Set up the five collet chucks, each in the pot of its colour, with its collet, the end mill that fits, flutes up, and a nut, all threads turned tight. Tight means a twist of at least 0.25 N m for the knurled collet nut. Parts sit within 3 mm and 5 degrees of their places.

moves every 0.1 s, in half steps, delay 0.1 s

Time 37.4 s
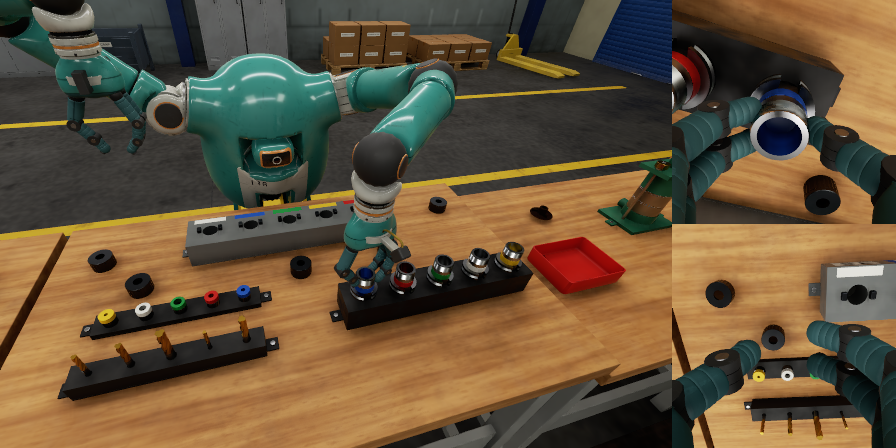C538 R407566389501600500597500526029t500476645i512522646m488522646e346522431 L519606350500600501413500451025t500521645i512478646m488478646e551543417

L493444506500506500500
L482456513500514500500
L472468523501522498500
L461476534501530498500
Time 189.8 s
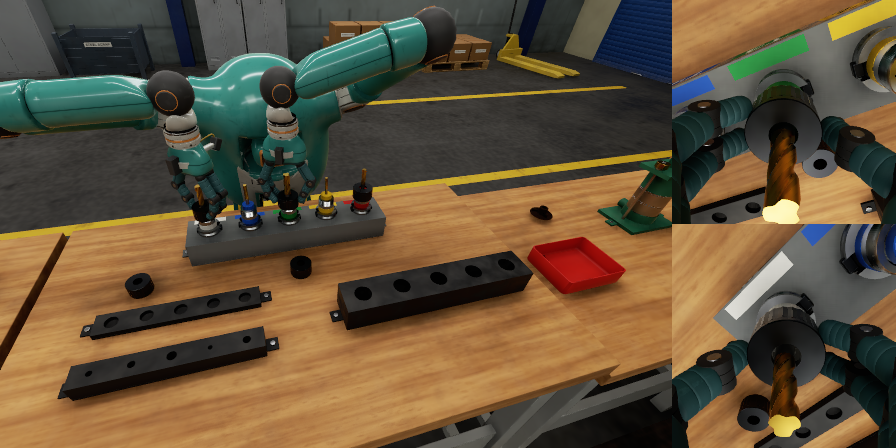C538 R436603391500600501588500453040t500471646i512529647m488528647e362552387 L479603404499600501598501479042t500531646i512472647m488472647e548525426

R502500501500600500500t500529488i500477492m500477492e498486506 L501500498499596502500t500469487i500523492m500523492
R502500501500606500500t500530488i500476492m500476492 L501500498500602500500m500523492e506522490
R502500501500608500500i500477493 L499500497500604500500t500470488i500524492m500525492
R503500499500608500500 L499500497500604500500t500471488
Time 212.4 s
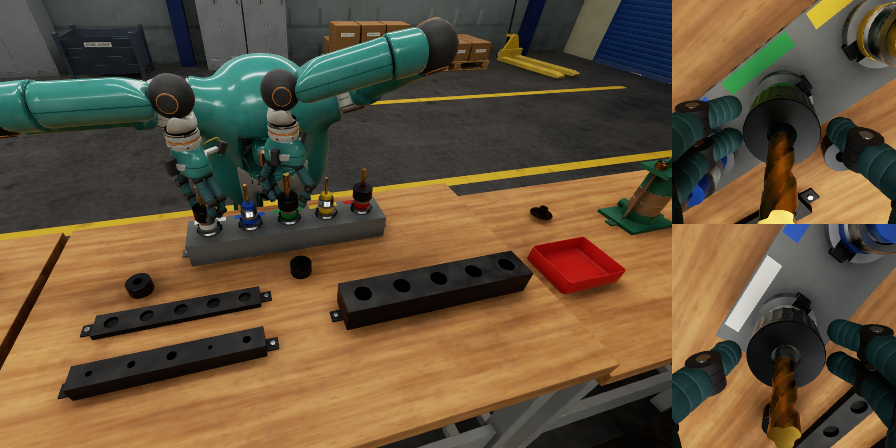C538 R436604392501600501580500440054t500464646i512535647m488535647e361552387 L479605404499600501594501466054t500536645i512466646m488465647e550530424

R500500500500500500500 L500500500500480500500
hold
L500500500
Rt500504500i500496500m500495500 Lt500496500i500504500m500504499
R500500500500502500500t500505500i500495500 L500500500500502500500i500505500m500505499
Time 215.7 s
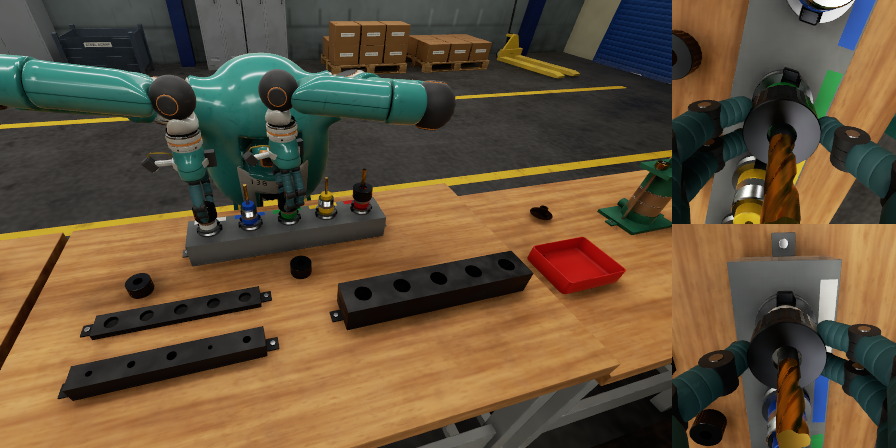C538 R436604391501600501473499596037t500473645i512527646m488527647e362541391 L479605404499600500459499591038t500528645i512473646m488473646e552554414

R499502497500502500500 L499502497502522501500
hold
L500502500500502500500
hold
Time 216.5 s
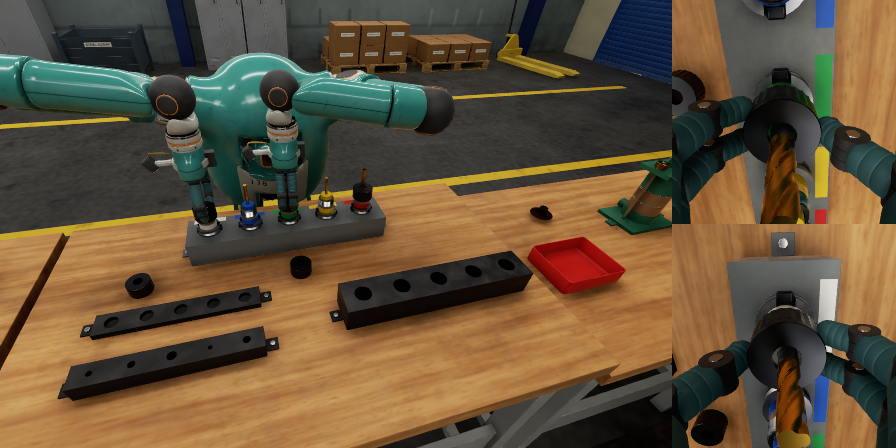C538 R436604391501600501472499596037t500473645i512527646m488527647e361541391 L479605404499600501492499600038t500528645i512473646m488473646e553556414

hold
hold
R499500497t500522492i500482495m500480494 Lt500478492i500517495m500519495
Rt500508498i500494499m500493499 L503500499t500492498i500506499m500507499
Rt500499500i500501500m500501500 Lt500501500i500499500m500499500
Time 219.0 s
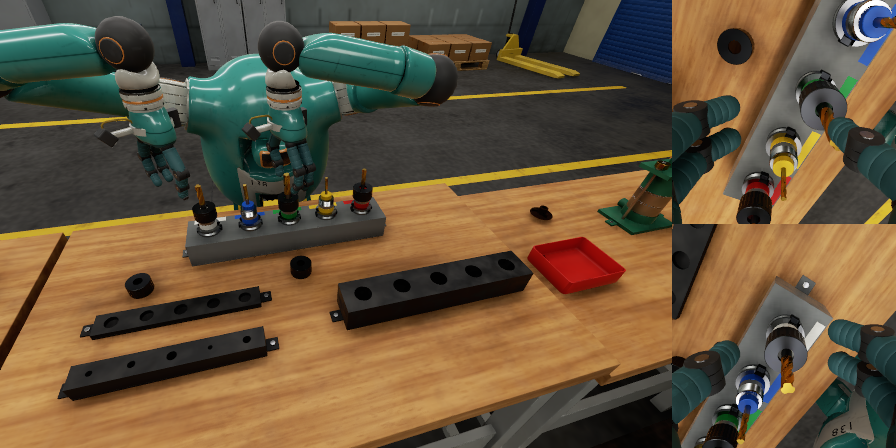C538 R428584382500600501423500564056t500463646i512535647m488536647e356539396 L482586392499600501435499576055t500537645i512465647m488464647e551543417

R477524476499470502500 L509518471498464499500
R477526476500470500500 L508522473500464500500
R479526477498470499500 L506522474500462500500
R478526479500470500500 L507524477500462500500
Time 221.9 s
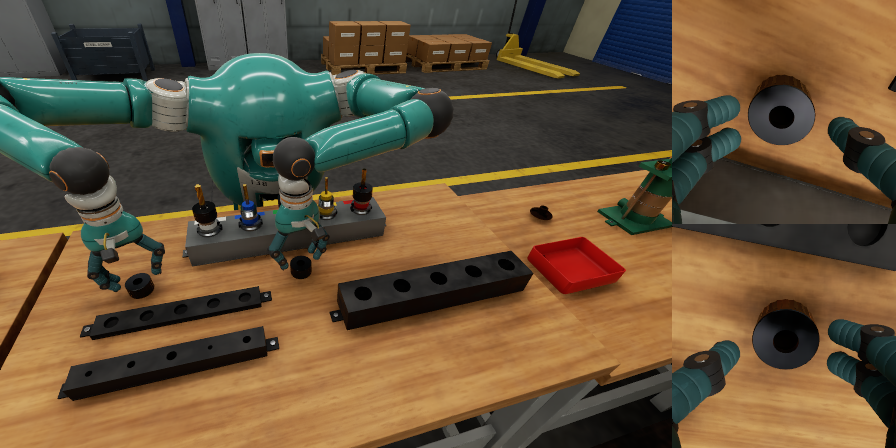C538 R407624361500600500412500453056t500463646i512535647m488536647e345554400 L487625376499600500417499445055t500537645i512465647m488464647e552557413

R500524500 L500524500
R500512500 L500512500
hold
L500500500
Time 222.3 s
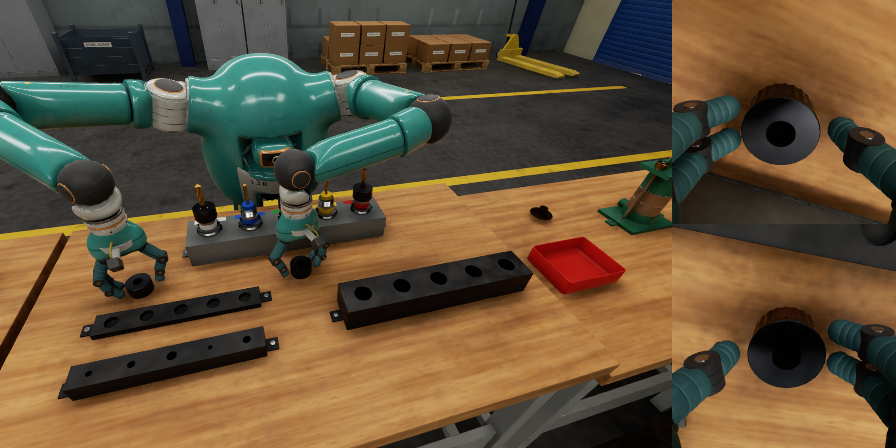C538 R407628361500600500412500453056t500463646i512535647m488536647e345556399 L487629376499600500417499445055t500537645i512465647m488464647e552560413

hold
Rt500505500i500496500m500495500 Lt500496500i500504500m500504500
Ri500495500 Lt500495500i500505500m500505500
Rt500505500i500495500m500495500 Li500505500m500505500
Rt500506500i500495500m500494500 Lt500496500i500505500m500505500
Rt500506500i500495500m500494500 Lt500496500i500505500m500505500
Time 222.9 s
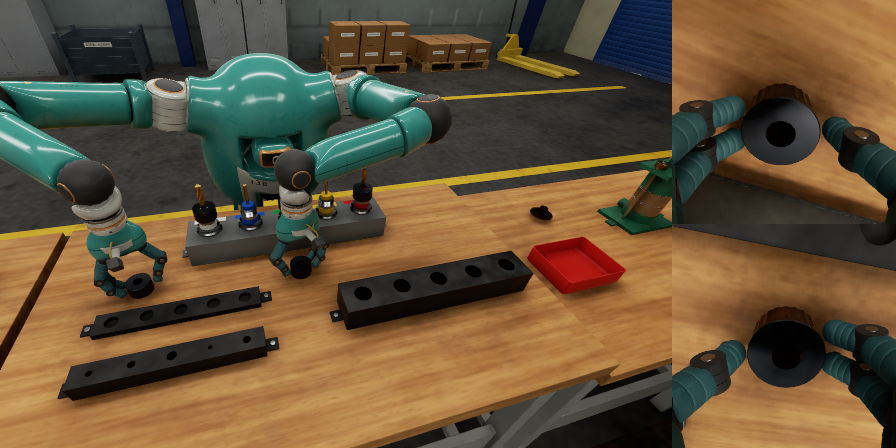C538 R407628361500600500412500453047t500467646i512532647m488531647e345556399 L487629376499600500417499445047t500533645i512469647m488468647e552560413

R500502500t500506500i500495500m500494500 Lt500496500i500505500m500505500
Rt500506498i500495499m500495499 Lt500496500i500499500m500505500
Rt500518494i500487496m500487496 Lt500495499i500505499m500504499
Rt500528488i500479493m500478492 Lt500483495i500514496m500513496
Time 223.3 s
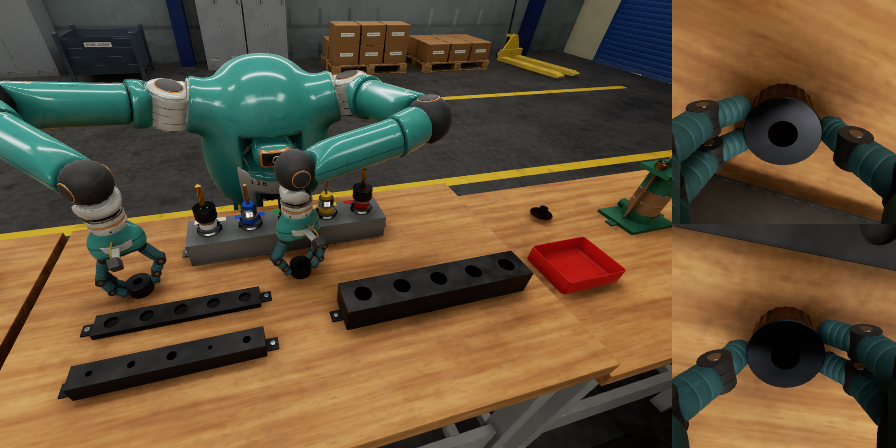C538 R407628361500600500412500453041t500471646i512529647m488528647e345556400 L487629376499600500417499445041t500530645i512471647m488472647e552560413

R500500500t500530487i500477492m500477491 Lt500473490i500522493m500521493
R500496500t500530488i500476493m500476492 L500498500t500471488i500523492m500523492
R503480503500496500500t500530488 L500482500500496500500t500470488i500524492m500523492
R510460506500490500500 L500464500500490500500t500471488m500524492
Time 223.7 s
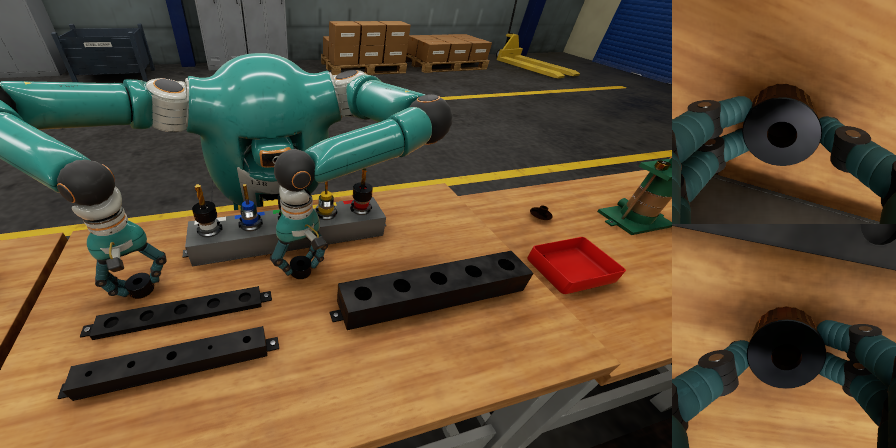C538 R407628361500600500412500453038t500473645i512528646m488527646e345556399 L487629376499600501417499444037t500528645i512473646m488473646e552560413

R522438515500482500500i500476492 L501452503500484500500
R534422524500474500500 L502446505500480500500
R540412530500468500500 L502436505500476500500
R543408533500466500500e521472489 L503434510500474500500
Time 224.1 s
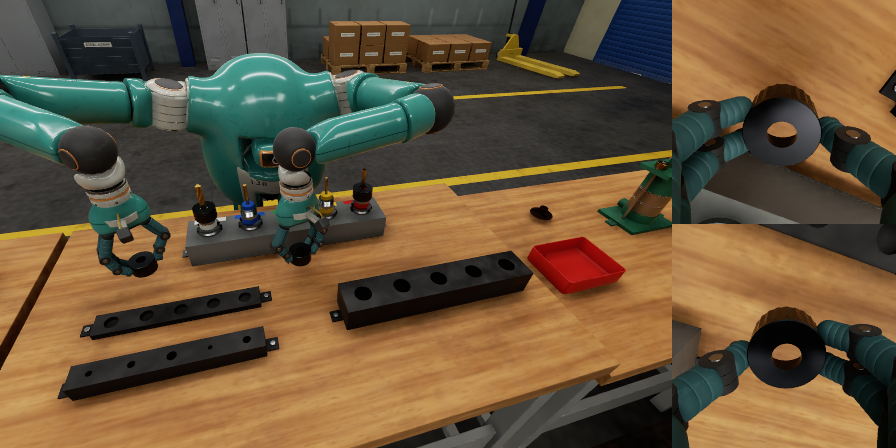C538 R413613365500600500420500440038t500473645i512528646m488527646e346553399 L487618377499600500425499434037t500528645i512473646m488473646e552555414

R546408537500466500500e526464488 L502432511500474500500
R548410537500466500500 L503432514500474500500
R550412538502466501500 L506436517501472498500
R552412537502466501500 L509436523500472500500
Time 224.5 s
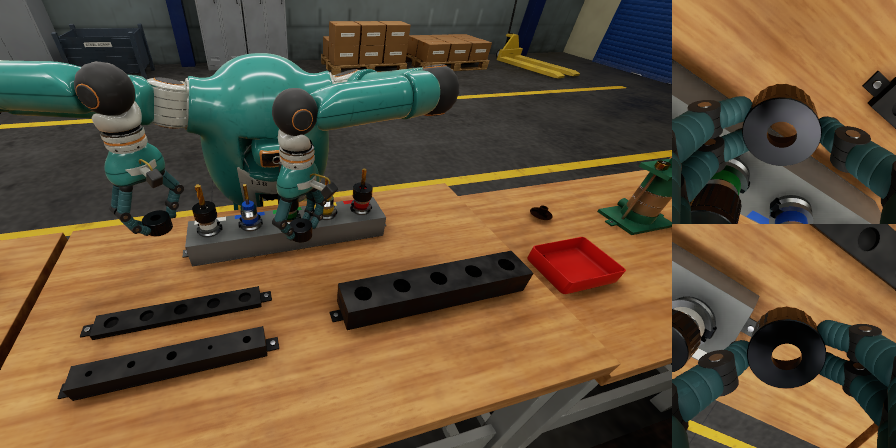C538 R423593373501600500439500421038t500473645i512528646m488527646e351546397 L488603379499600500440499420037t500528645i512473646m488473646e553547417

R554414538500466500500 L509438527500474500500e512460524
R555416540500466500500 L511440532500474500500e512458526
R556420543500466500500 L512444537502474501500e513464527
R559426546500466500500 L513446539502474501500
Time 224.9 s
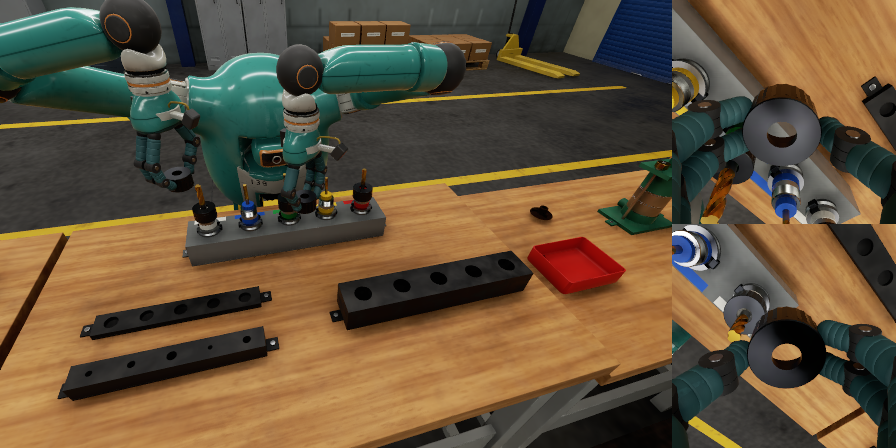C538 R435574382500600500462500407038t500473645i512528646m488527646e362538392 L490590386499600500458499409037t500528645i512473646m488473646e555539422

R565438548502468501500 L515454544500472500500
R565454548500470500500e568464490 L517460551500472500500
R558488544500474500500e553478490 L517470556500474500500
R547520535501476498500e537496488 L519478557501476498500
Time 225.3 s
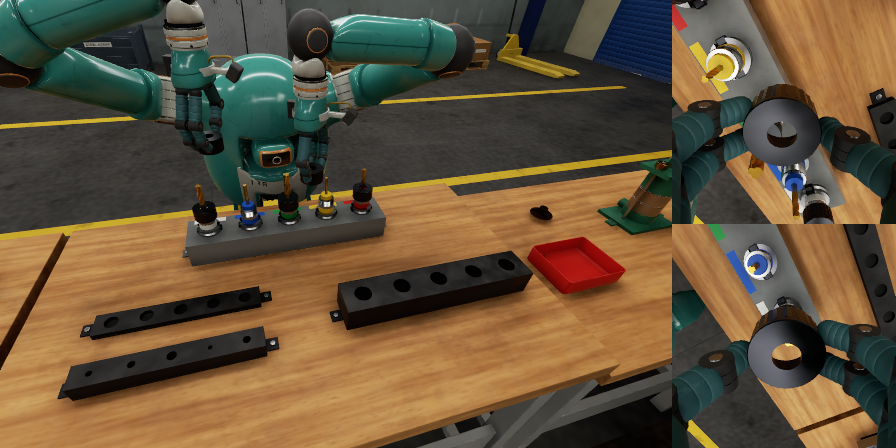C538 R449562393500600500486500401038t500473645i512528646m488527646e377530388 L494580396498600500478500402037t500528645i512473646m488473646e560532429

R531552525503476499500 L517490551501478498500
R517572513502476501500 L513498544500480500500
R509564505500480500500 L511504534500484500500
R503544503501486498500 L508510524502488501500
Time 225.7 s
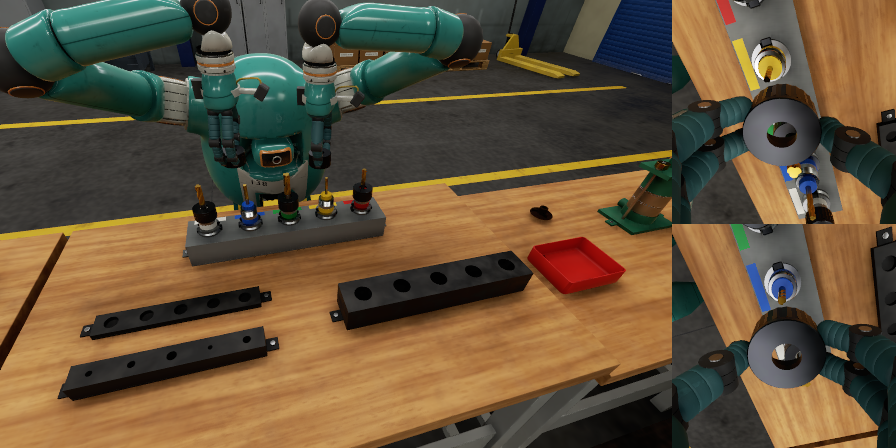C538 R455576398500600501505501400038t500473645i512528646m488527646e384535384 L497579408499600499496499400037t500528645i512473646m488473646e566529437

R499522502501492498500 L503508514
hold
hold
hold
R511512500 L511512500
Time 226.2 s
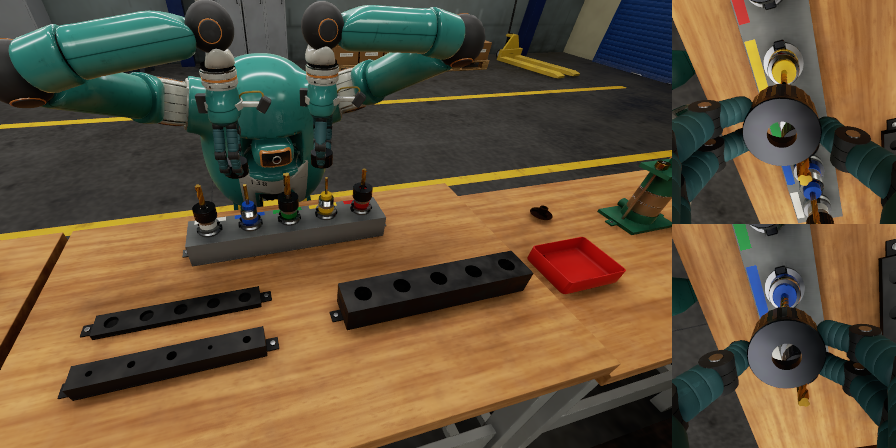C538 R455579398501600501509501400038t500473645i512528646m488527646e383536383 L498580409499600500498500400037t500528645i512473646m488473646e567529438

R517526500 L520524499502498501500
R513536501 L515536499
R506542502e502512494 L506542500
R499546502e498514495 L500546500
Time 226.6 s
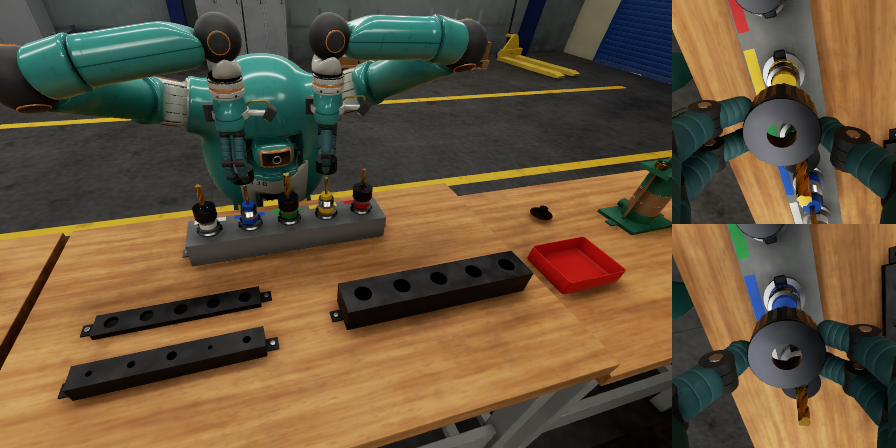C538 R458584398501600501509501400038t500473645i512528646m488527646e385539382 L500585409498600501499501400037t500528645i512473646m488473646e570532438

R498548499e498520493 L498546499
R500548500e499524491 L500548500
R500546500e497520492 L500548500
R499536502 L500536500
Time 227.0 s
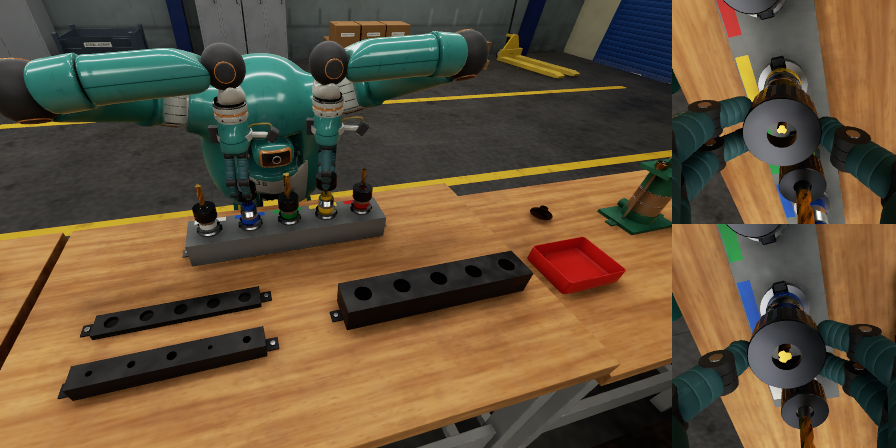C538 R458594398501600501508501400038t500473645i512528646m488527646e385543380 L500595410498600501499501400037t500528645i512473646m488473646e571536436

R500524500 L500524500
R500518500 L500518500
R500510500 L500512500
hold
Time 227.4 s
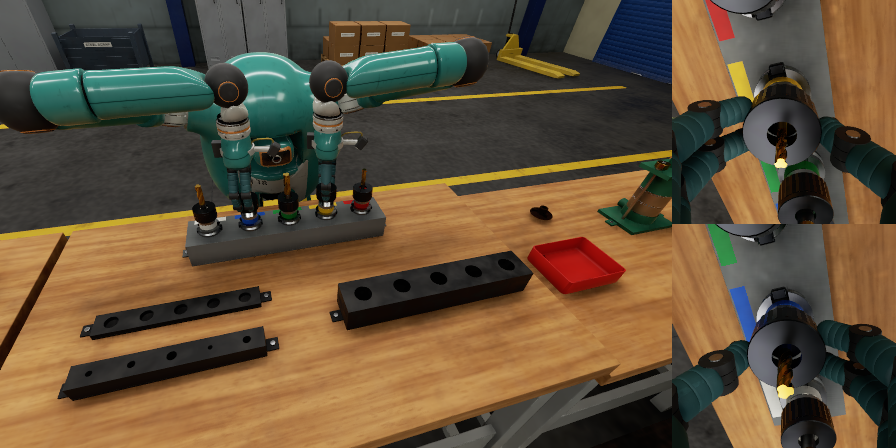C538 R458601398501600501508501400038t500473645i512528646m488527646e385546379 L500602409498600501499501400037t500528645i512473646m488473646e571538435

R500502500
hold
hold
hold
R500502500 L500504500500502500500
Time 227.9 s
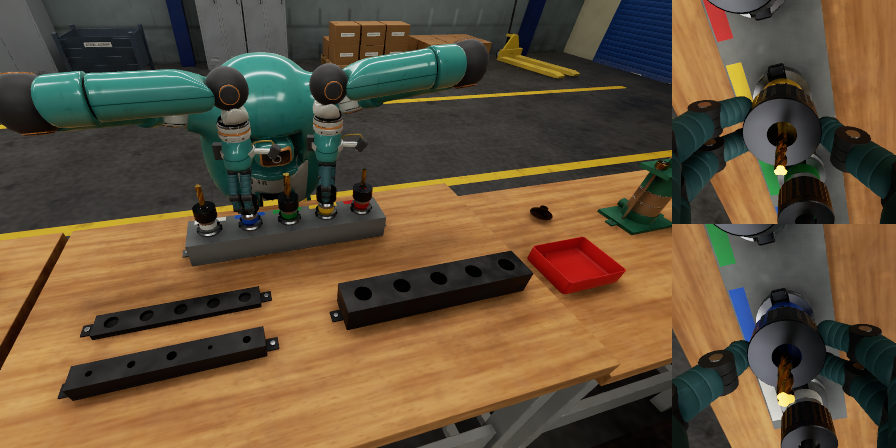C538 R458602398501600501508501400038t500473645i512528646m488527646e385546379 L500603410498600501499501400037t500528645i512473646m488473646e571539435

R500506500500510500500 L500506500500512500500
R500504500500546500500 L500504500500546500500
R500502500500582500500 L500502500500580500500e502514494
R500502500500598500500e502482507 L500502500500598500500
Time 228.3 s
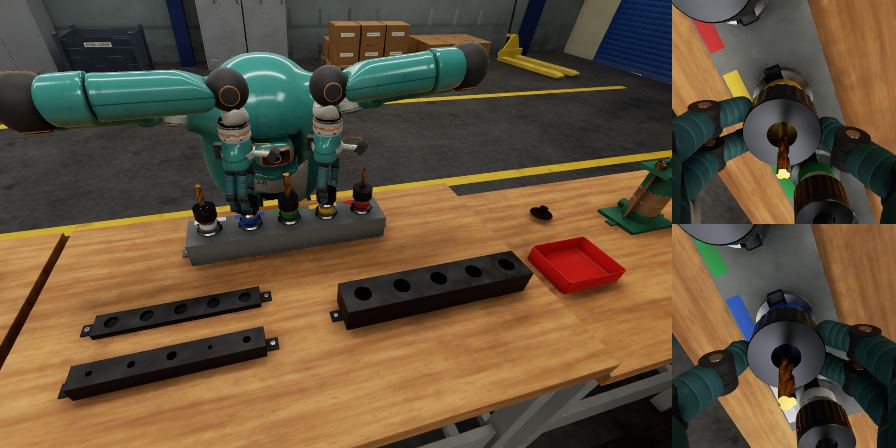C538 R458602398501600500485500401038t500473645i512528646m488527646e385546379 L500604410498600501475501403037t500527645i512473646m488473646e571540434

R500502500502602501500 L500502500500602500500
R501502498502604501500e503476510 L500502500499604502500
R501502498502606501500 L500502500499604502500
R501502498500604500500 L500502500500604500500e502514494
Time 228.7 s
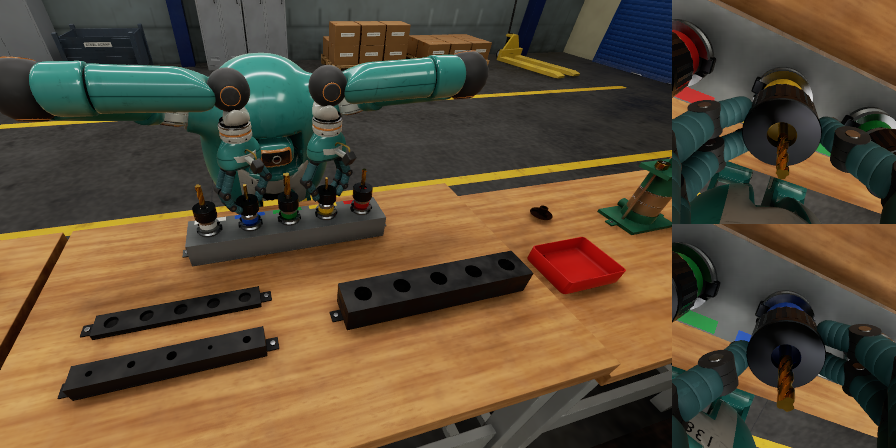C538 R458602398500600500420501440038t500473645i512528646m488527646e385541380 L500604410498600501414499449037t500527645i512473646m488473646e572544433

R501502498500604500500 L500502500500604500500
R501502498500606500500e498476510 L500502500499604502500
R501502498500606500500 L500502500499604502500
R501502498500604500500 L500502500500604500500
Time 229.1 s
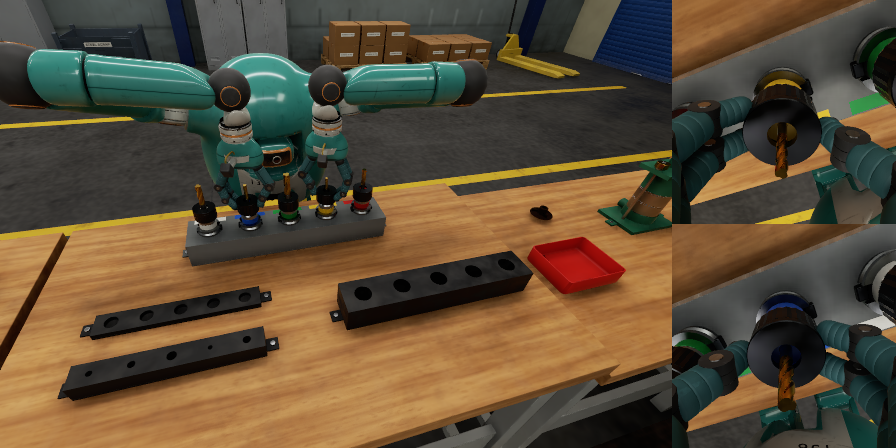C538 R459603398500600500403500525038t500473645i512528646m488527646e386536383 L500604410499600501406499534037t500528645i512473646m488473646e572549431

R499500497500604500500e500480511 L500502500500606500500e501516496
R499500497500606500500 L501500498501606503500
R499502497500606500500 L503500499501604503500
R499502497500604500500e499478513 L501502498500602500500e501520498
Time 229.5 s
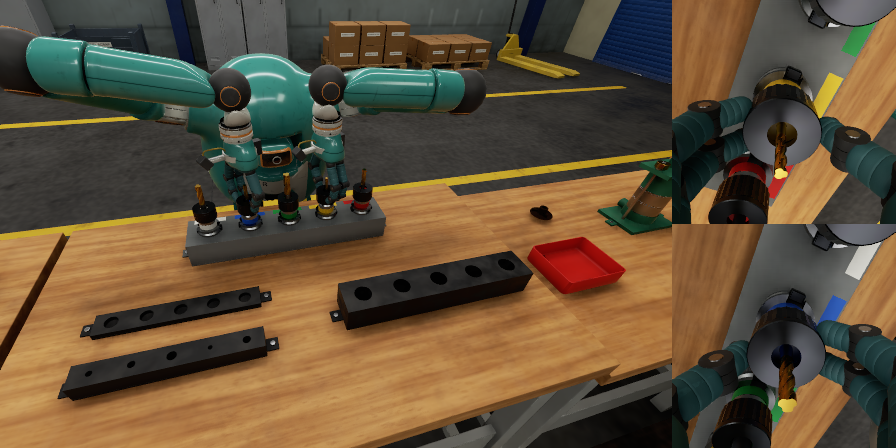C538 R459603397500600500442500582038t500473645i512528646m488527646e386533384 L500604410499600501450499586037t500528645i512473646m488473646e572552430

R497500497500604500500 L500502500500604500500
R497500497500604500500 L501500498500604500500
R497500497500604500500e501478513 L501500498502604501500e500518496
R496500499500604500500 L501500498502604501500
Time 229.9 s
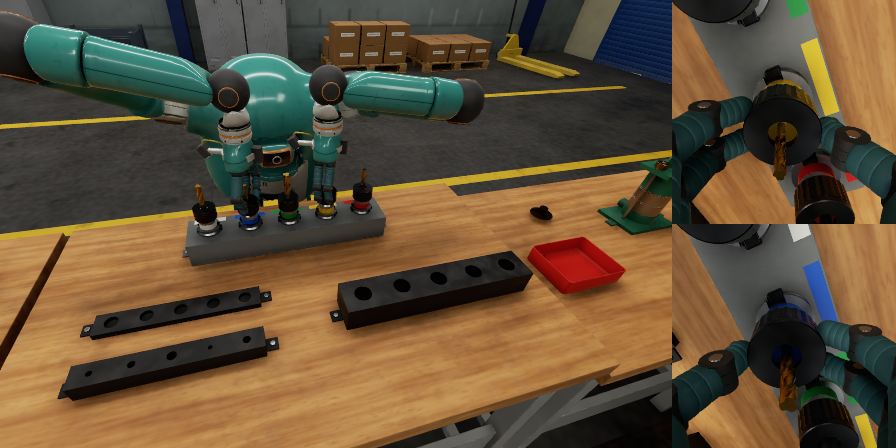C538 R459603397501600501517499598038t500473645i512528646m488527646e386528387 L501604410499600500526500597037t500528645i512473646m488474646e573556429

R496500499500606500500 L501502498500606500500
R498500499500604500500e504476517 L501500498500604500500e500516496
R498500499499596502500 L501500498500596500500
R498500499499560502500 L501500498500560500500
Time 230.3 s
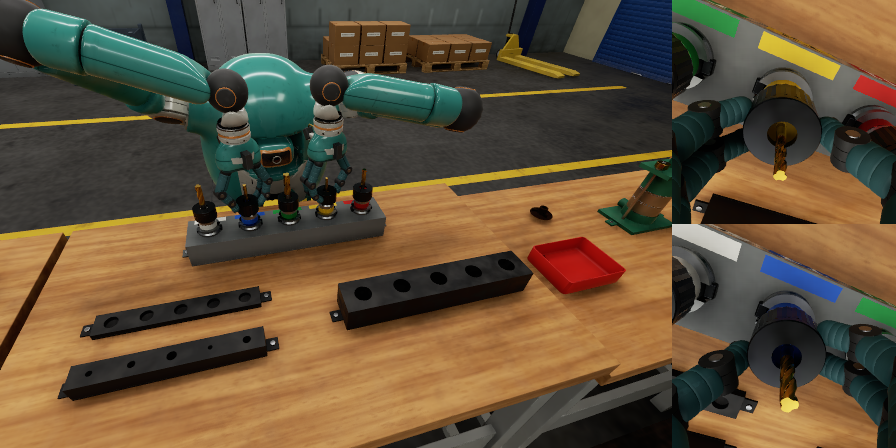C538 R458603397501600500587499550038t500473645i512528646m488527646e387522391 L501604410499600500591501542037t500528645i512473646m488473646e572561427

R498500499500522500500
hold
hold
hold
R501502498500496500500t500519494i500484496m500484496 L500502500t500481494i500516496m500516496
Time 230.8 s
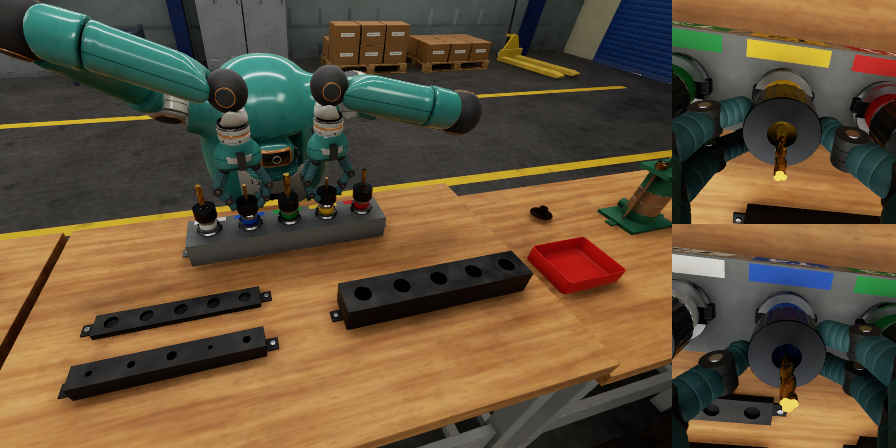C538 R458603397501600501591499541038t500473645i512528646m488527646e386522391 L501604410499600500594501534037t500528645i512473646m488473646e572562427

R501502498500494500500t500505499i500496499m500496499 L500502500500496500500t500495499i500504499m500504499
Rt500499500i500501500m500501500 Lt500501500i500499500m500499500
R501502498500492500500t500498500i500502500m500502500 L501502498503492499500t500502500i500498500m500498500
R501502498500458500500t500497500i500503500m500503500 L500502500503458499500t500503500i500497500m500497500
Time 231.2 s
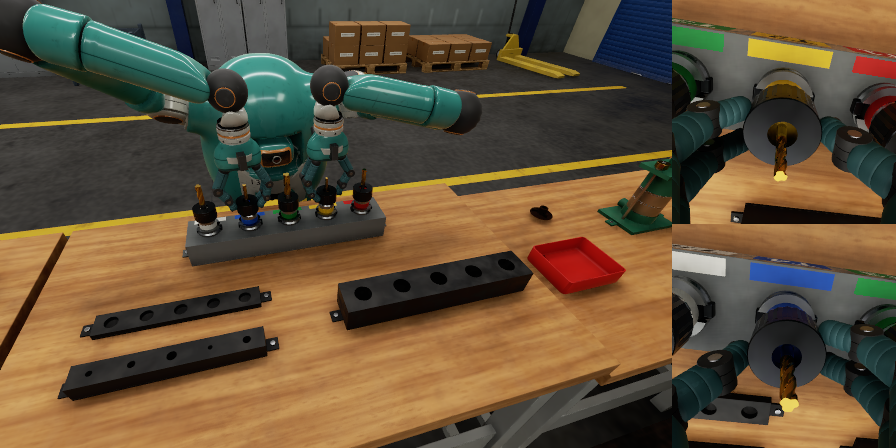C538 R458603397501600501590499543041t500471645i512529646m488529647e386522391 L501604410498600500593501536040t500529645i512472646m488472646e572562427

R501500498500420500500t500495500i500505500m500505500 L500500500500420500500t500505500i500495500m500495500e502480507
R502500501500402500500t500494500i500505500m500505500 L500498500498402499500t500506500i500494500m500494500
R502500501500400500500 L499500502500398500500i500496500m500496500
R502500501500396500500i500501500e498518489 L497502501500396500500t500502500
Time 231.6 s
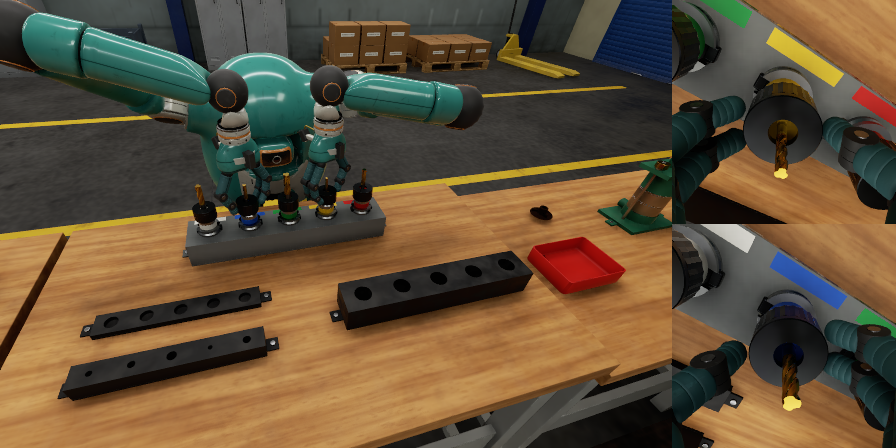C538 R458603397501600501559499581050t500466645i512534646m488533647e386525389 L501604410499600500565500576050t500534645i512467646m488467646e573558428

R502500501498396499500 L498500499500396500500
R502500501498398499500 L499498502501396498500e500474506
R502500501500398500500 L499498502501396498500
R502500501500398500500e499516491 L498500499500398500500
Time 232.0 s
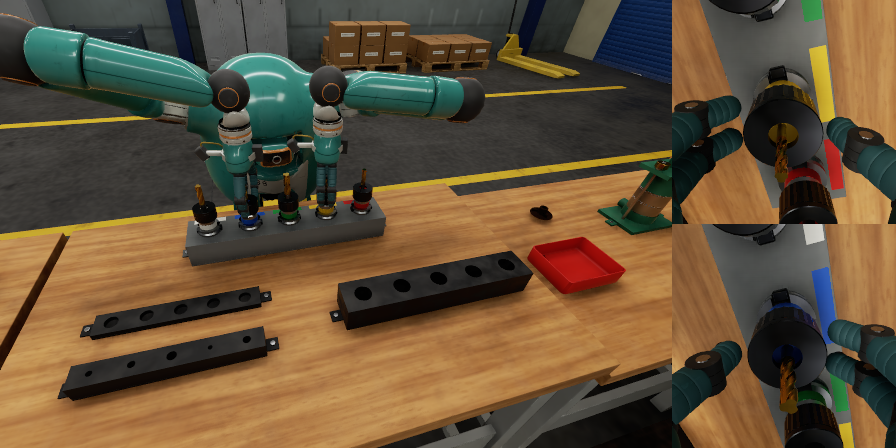C538 R459603397501600500484500599054t500464645i512535646m488535647e386530386 L501604410499600501491499600054t500536645i512465646m488466646e573554429

R501500503500396500500 L499500497500396500500
R501500503500396500500 L500500500500396500500
R499500502500398500500 L500500500500396500500e500478506
R499500502500398500500 L498500499500396500500
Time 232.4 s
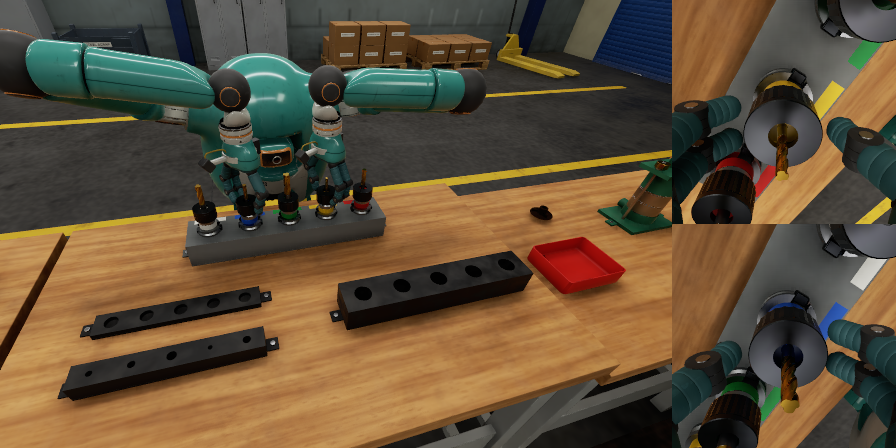C538 R459603397501600500419500559054t500464645i512535646m488535647e386534384 L500604410499600501423498564054t500536645i512465646m488466646e572551430

R499500502500398500500e497516492 L498498499500396500500
R499500502500396500500 L500500500501396498500
R499498502500396500500 L501500498501396498500e497476507
R499500502500396500500 L501500498500396500500
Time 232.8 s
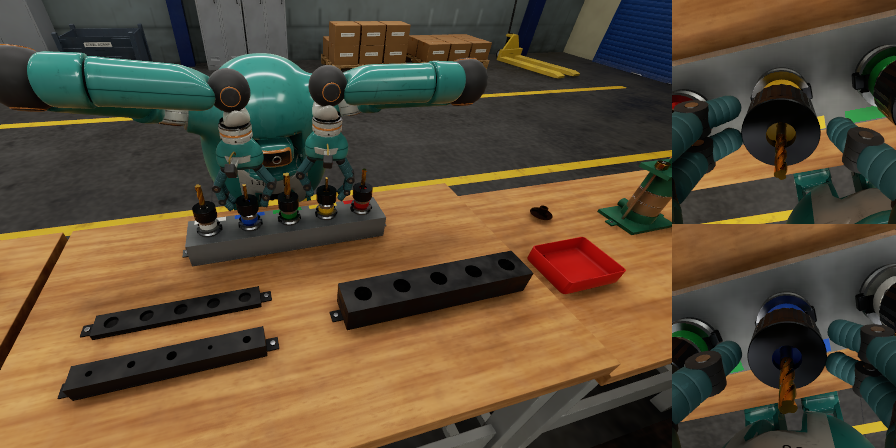C538 R459603398501600500401501485054t500464645i512535646m488535647e385538382 L500604410499600501400499490054t500536645i512465646m488466646e572547432

R500500500500398500500 L500500500500396500500
R498502499500398500500e498520493 L500500500501396498500
R498500499500398500500 L501500498501396498500
R497500501500398500500e498516495 L501500498500396500500e496478509
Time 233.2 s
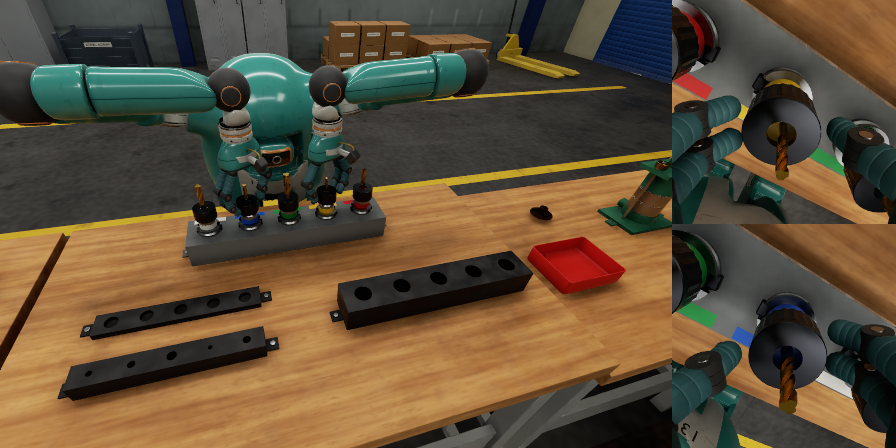C538 R458603398501600500441501419054t500464645i512535646m488535647e385543380 L500604410499600501437500422054t500536645i512465646m488466646e572543433

R498500499500398500500 L502500501500396500500
R498500499500396500500 L502498501501396498500
R499500497500396500500e500518494 L500500500501396498500
R499500497500398500500 L500500500501398498500
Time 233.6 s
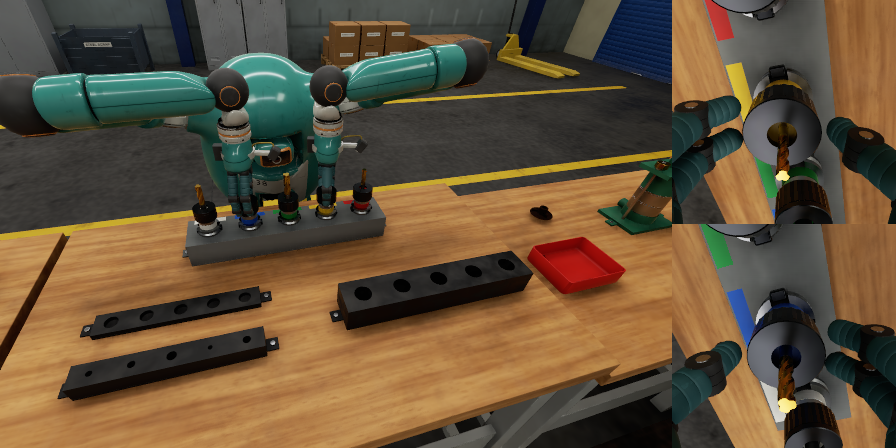C538 R458603398501600500515500401054t500464645i512535646m488535647e385548378 L501604410498600501512501401054t500536645i512465646m488466646e571538435

R501500498500398500500 L501500503500396500500e494478510
R501500498500396500500 L500500500498396499500
R500500500500398500500e504518495 L500500500501398498500
R501500498500396500500 L500500500500396500500
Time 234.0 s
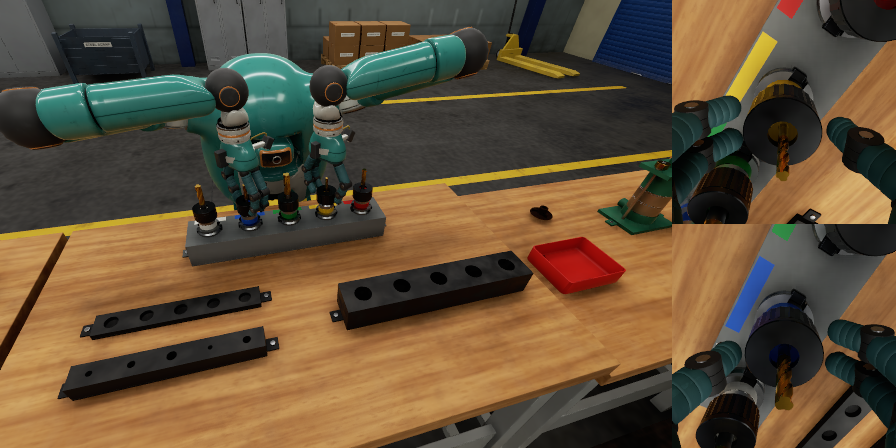C538 R458603397501600501586500449054t500464645i512535646m488535647e386553377 L501604410499600501584501446054t500536645i512465646m488466646e570533437

R501500498500404500500 L500498500500402500500
R500502500500440500500e499508497 L502500501500438500500
hold
hold
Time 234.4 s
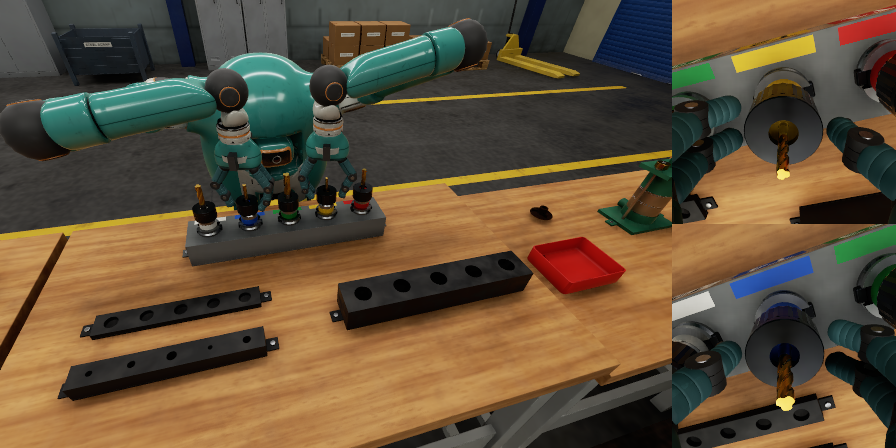C538 R458603397501600501600499502054t500464645i512535646m488535647e386555376 L501604410499600500600501500054t500536645i512465646m488466646e569531438

R500498500
Rt500504500i500496500m500496500 Lt500496500i500504500m500504500
R500500500500502500500t500505500i500495500m500495500 L500502500500502500500i500505500m500505500
R500500500500504500500i500495500m500495500 L500500500500504500500t500496500m500505500
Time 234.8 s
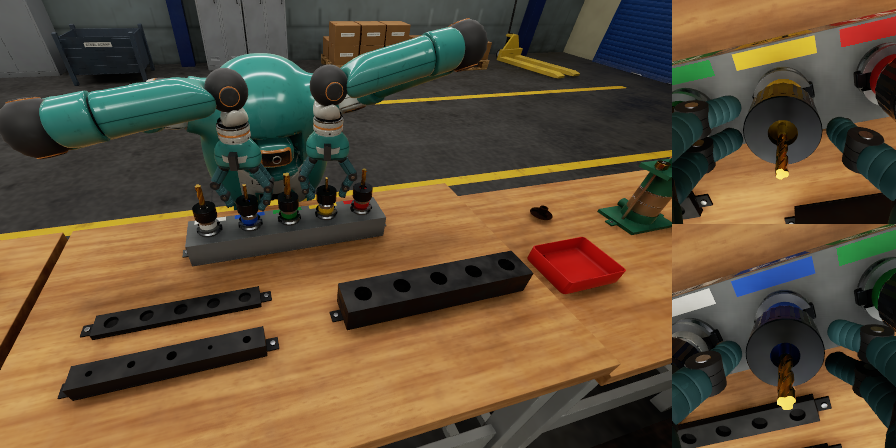C538 R458602397501600501600499502053t500465645i512535646m488534647e386555376 L501604410499600500600501500052t500535645i512466646m488466646e569531438

Rt500505500i500495500m500495500 Lt500496500i500505500m500505500
Rt500505500i500495500m500495500 L500500500t500496500i500505500m500505500
Rt500501500i500495500m500495500 Lt500496500i500505500m500505500
R500500500500506500500t500505499i500496499m500496499 L500500500500508500500t500500501i500501500m500501500
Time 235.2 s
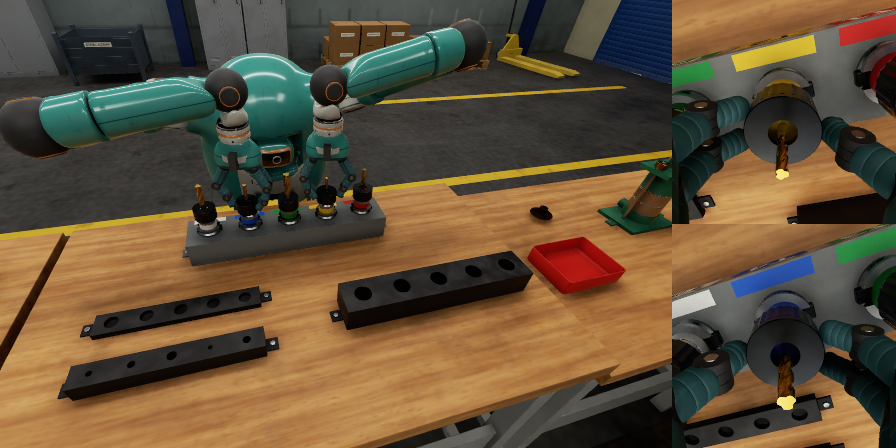C538 R458602397501600501600499500042t500470645i512530647m488528647e386555376 L501604410499600500600501498042t500531645i512471647m488472647e569531438

R500500500500542500500t500517495i500488497m500488497 L500500500500542500500t500489498i500508498m500508498e499502497
R499500502500580500500t500527490i500480494m500480494 L500502500500578500500t500477493i500517495m500517495
R499500502500598500500t500530488i500477493m500478493 L500502500500598500500t500470488i500523492m500523492
R499500502500602500500t500530488i500476492m500477492 L500500500500604500500
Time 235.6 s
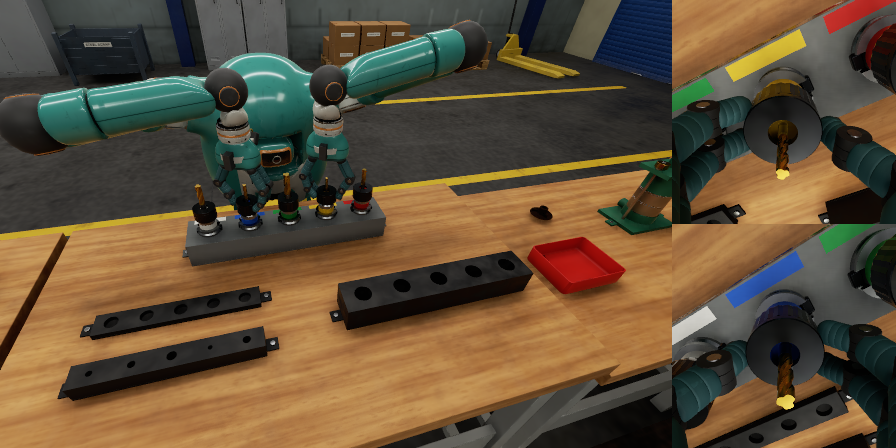C538 R458603397501600500595499470039t500472645i512528646m488526646e386553377 L501604410499600500595501468039t500529645i512473646m488473646e570532438

R501500503500602500500e497478507 L500500500500604500500t500470488i500524492m500524492e503516493
R501500503502604501500 L500500500500604500500t500471488
R504500501502604501500 L500500500500604500500
R504500501500602500500e500478506 L500500500499604502500e500516494
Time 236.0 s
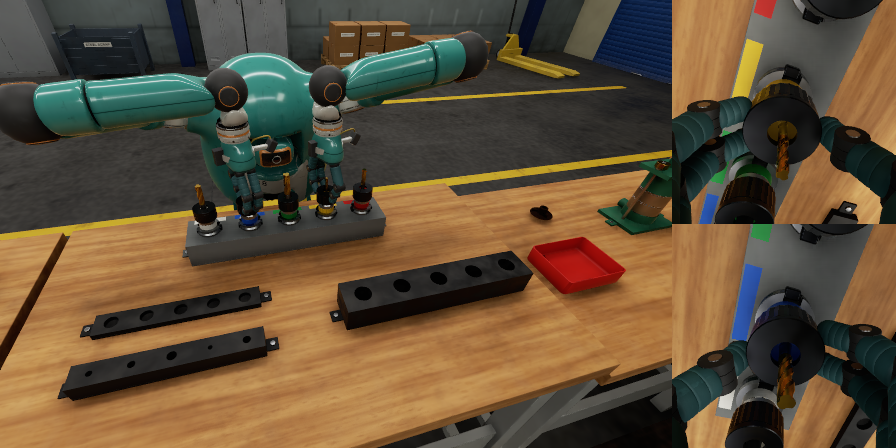C538 R457603398501600500546500411038t500472645i512528646m488526646e385549378 L501604410499600501544501410037t500528645i512473646m488474646e571537436

R504500501500604500500 L500500500499604502500
R504500501500604500500 L500500500500604500500
R504500500500604500500e497476507 L500500500500604500500
R503500499500602500500 L500500500499604502500
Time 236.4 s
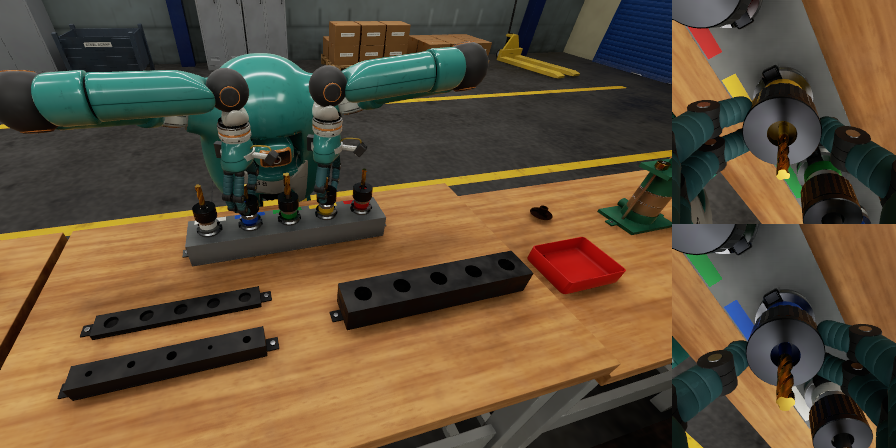C538 R458603398500600500461500408038t500472645i512528646m488526646e385543380 L500604410499600501458501409037t500528645i512473646m488474646e572542433

R503500499500604500500 L500500500499604502500e502516494
R503500497500604500500 L501500498500604500500
R503500497500604500500 L501500498500606500500
R503500497500602500500e499480508 L501500498499604502500e502514494
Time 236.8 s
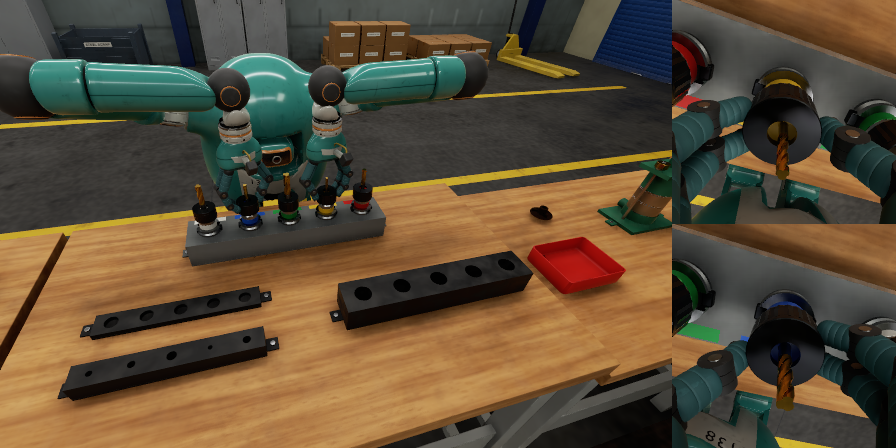C538 R458603398500600500411500454038t500472645i512528646m488526646e386540381 L500604410499600501409500457037t500528645i512473646m488474646e572545432

R502500494500602500500 L501500498499602502500
R502502494500604500500e498478510 L501500498499604502500
R500502494500604500500 L501502498500604500500
R500500494500604500500 L501502498500604500500e500516494
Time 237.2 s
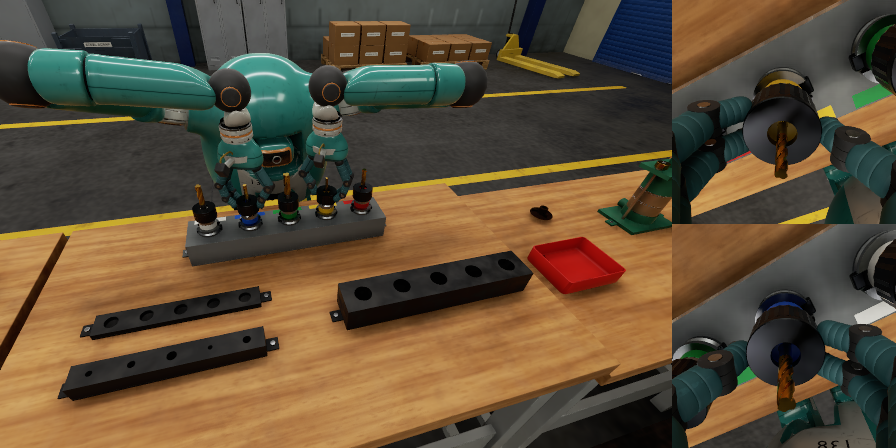C538 R459603398500600501404500530038t500472645i512528646m488526646e386536383 L500604410499600501406499534037t500528645i512473646m488474646e572549431

R500502494500604500500 L501500498501604503500
R498502495500604500500e500480511 L501500498501606503500
R498502495500604500500 L501502498500604500500
R498502495499604502500 L498502499500604500500
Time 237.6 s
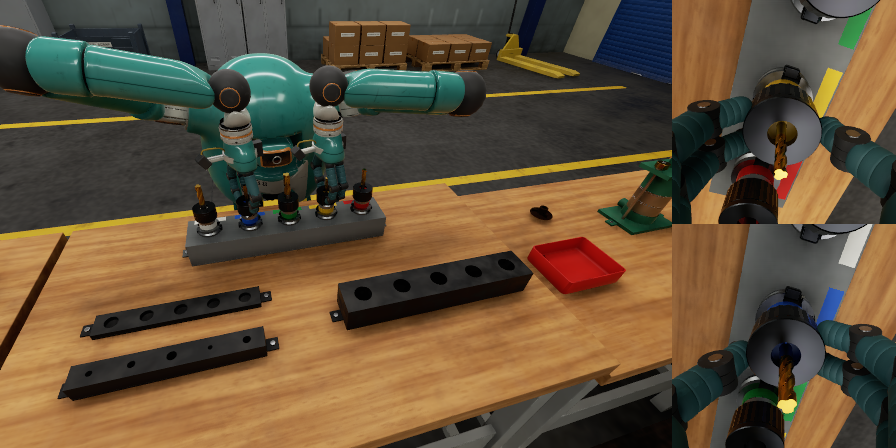C538 R459603398501600501454500589038t500472645i512528646m488526646e386532385 L501604410499600501459499591037t500528645i512473646m488474646e573553430

R495502496499604502500e501476513 L499502497500604500500e500514494
R495502496499604502500 L501502498502604501500
R495502496500602500500 L501500498502604501500
R494502498500602500500 L501502498502604501500
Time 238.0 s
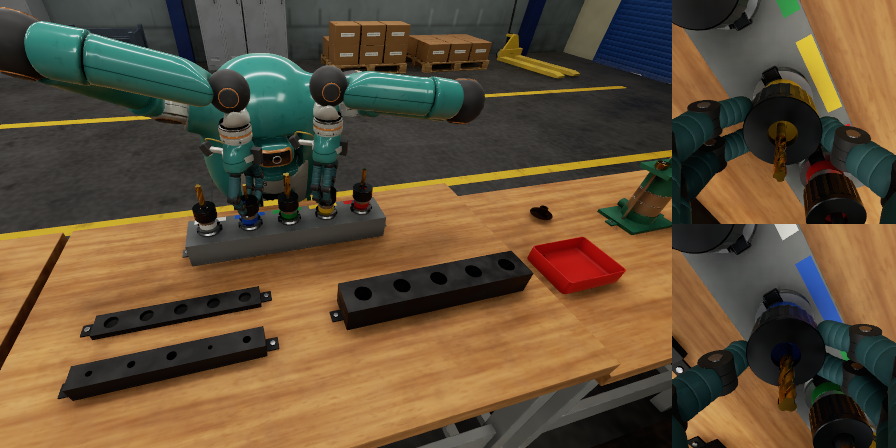C538 R459603397501600501539499592037t500473645i512528646m488526646e386526388 L501604410499600500544500590037t500528645i512473646m488474646e573558428

R494502498499604502500e504474517 L501502498500604500500e498516495
R496502500501596503500 L501502498500598500500
R496502500500560500500 L500502500500562500500
R498502499500522500500
